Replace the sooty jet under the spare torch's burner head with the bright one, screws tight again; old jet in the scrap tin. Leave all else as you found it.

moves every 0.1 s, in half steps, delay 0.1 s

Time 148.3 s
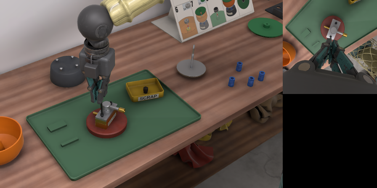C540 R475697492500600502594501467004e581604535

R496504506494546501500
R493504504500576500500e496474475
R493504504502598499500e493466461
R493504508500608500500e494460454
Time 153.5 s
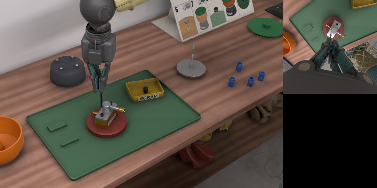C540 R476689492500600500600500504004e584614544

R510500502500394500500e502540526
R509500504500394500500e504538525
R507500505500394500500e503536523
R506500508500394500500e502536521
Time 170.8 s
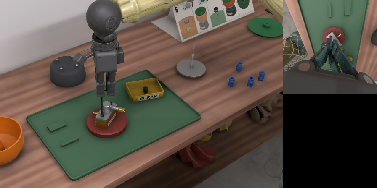C540 R479697495500600501492499600004e583634554

R497504490500600500500e496478488
R495504491500602500500e495476487
R494504492500604500500e494472483
R492504493500606500500e495468482
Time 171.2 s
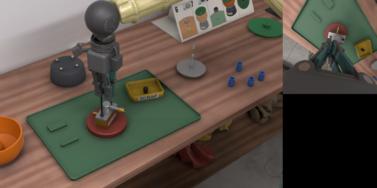C540 R478697493501600500562500578004e582629552

R490504494502608499500e494468480
R489504497502608499500e496466479
R488504499500608500500e496466479
R489504501501606502500e498466479
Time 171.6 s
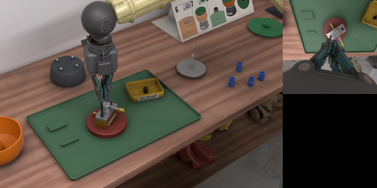C540 R476698492501600499600499509004e581622547

R489504501503606501500e496464475
R488504504502608499500e497460472
R490504507500612500500e497460472
R493504508501612502500e500460473
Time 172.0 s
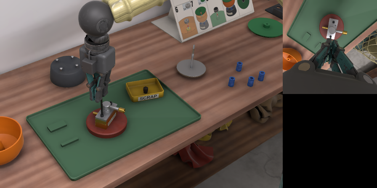C540 R474698493500600499576499435004e581614542

R494504510503612501500e501458470
R497504511502610499500e501456466
R498504510502610499500e501454463
R501504511500610500500e503454462
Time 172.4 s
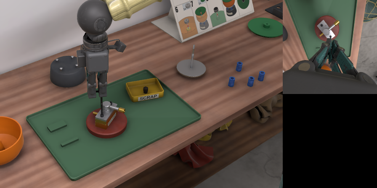C540 R473698495499600499501499400004e581604535

R504504512500612500500e504452460
R505504509502612499500e501452454
R506504508502614499500e500448448
R510504506502616499500e501446441
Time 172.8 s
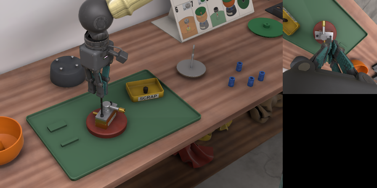C540 R474698497499600500426499433004e582594526

R511504503503616501500e501448436
R510504502503606501500e498454436
R507504501502584499500e497464445
R504500500502554499500
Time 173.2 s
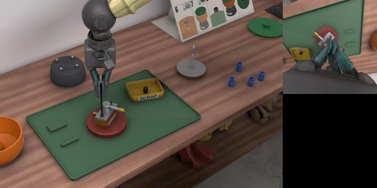C540 R476698498499600500400499508004e582585514

R502494499503524501500
R500490500503494501500
R496490502501466502500
R494496501500438500500e502526544
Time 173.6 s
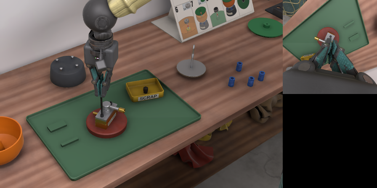C540 R476696498499600502402499518004e582583513

R490500498499408498500
R487500497500390500500e499550564
R490500494500384500500e500554561
R494500492500384500500e497552555
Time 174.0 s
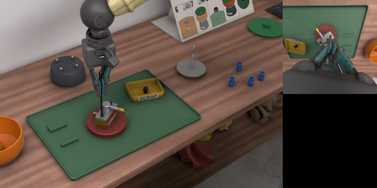C540 R474696498499600501414500449004e582593526

R493500490500388500500e495550547
R495500489500390500500e495548543
R497500490500390500500e497546538
R501500488500388500500e496546536
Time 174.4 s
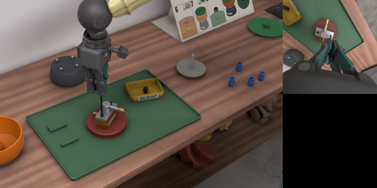C540 R473696496499600500481500402004e582604535

R503500487500388500500e497546533
R503500489500390500500e497544529
R506500490500390500500e499542528
R507500492500390500500e499540528
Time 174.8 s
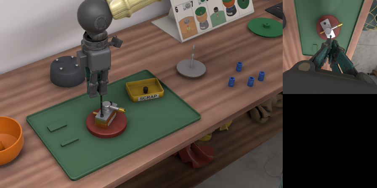C540 R473696494499600500561500421004e581613542

R511500495500392500500e499538525
R511502495500392500500e500536522
R510500497500394500500e502536521
R510500502502394499500e501534520
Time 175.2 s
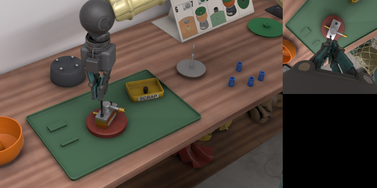C540 R476696492500600500600500491004e582621547

R510502502500394500500e501534520
R510500502500394500500e503532519
R510500506500396500500e502532517
R508500507500398500500e504532516
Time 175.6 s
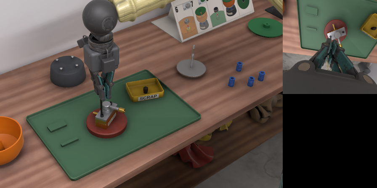C540 R478696493500600500576500565004e583629552

R505500509500398500500e500530513
R503500510502398499500e499528512
R502500508502400499500e498526510
R501500506500414500500e500524509
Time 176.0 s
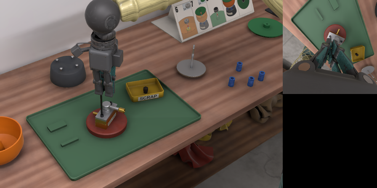C540 R479696495501600501509499600004e583635555

R499500507500434500500
R500502504500460500500
R500504500500484500500
R499508498
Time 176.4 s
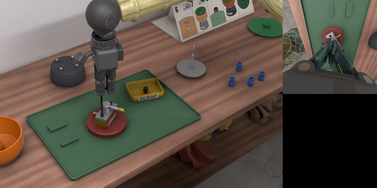C540 R479697496500600501468499595004e583637556

R499510498
hold
hold
R500504500
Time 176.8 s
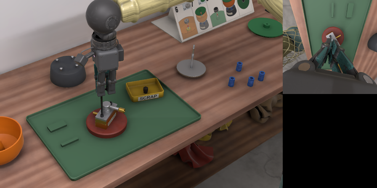C540 R479697496500600501467499594004e583637556

R501492502
R500490500e497502499
R499494498
R498504496
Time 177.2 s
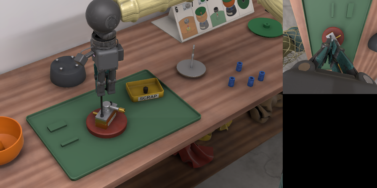C540 R479696496500600501467499595004e583638556

R499508498
R502508499
R500510500
hold
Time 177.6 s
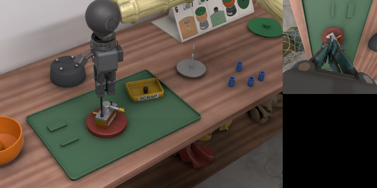C540 R479698496500600501467499595004e583638556

hold
R499506498500522500500
R500506496500550500500e498492496
R500506491500576500500
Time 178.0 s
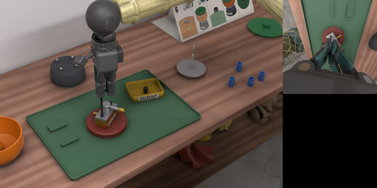C540 R479698496500600501479499598004e583637555

R497506490500594500500e497480490
R497506490500602500500e496480488
R495506491500606500500e498476487
R494506492500606500500e497472486
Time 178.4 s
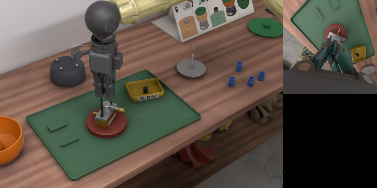C540 R478698494501600500547499589004e582631553

R492506493500604500500e494470483
R490506494500606500500e495470482
R488506495500606500500e494470480
R487506497500608500500e496468479
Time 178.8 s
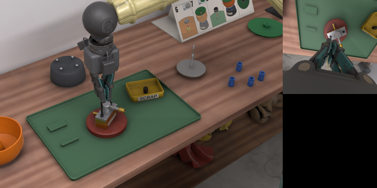C540 R477698492501600500596500529004e581625549

R488506499500608500500e496468479
R489506501501610502500e498466479
R488506504501610502500e498464479
R490506507500610500500e499462476
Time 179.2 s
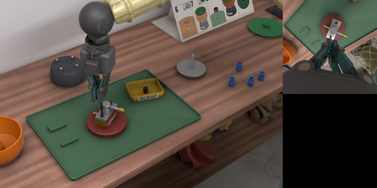C540 R474698493500600499587500450004e581617544

R491506509500610500500e501462475
R493506508500610500500e500462473
R496506509501612502500e501458472
R498506510501610502500e502458470
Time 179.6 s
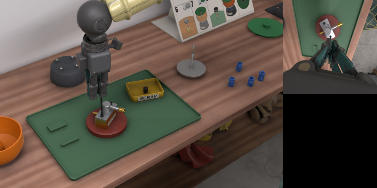C540 R473698494500600499523499403004e581608538

R501506511500610500500e502456465
R503506510500610500500e503456462
R505506509500610500500e502454461
R505508506500602500500e501456459
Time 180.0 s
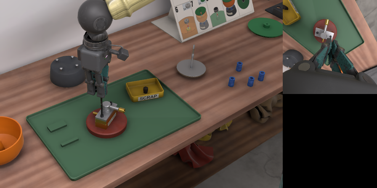C540 R473698497499600500444499417004e582599531

R506510504502590499500e500462460
R506510504502582499500e499466462
R506510504500578500500e499468462
R507510501500574500500e498468461
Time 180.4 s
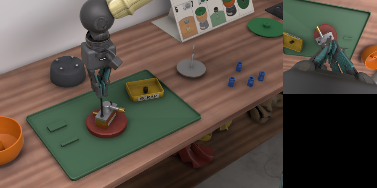C540 R475698498499600501405500469004e582591523

R506510499502570499500e496470457
R504510500502556499500e495478464
R502510499500536500500
R502510499500524500500
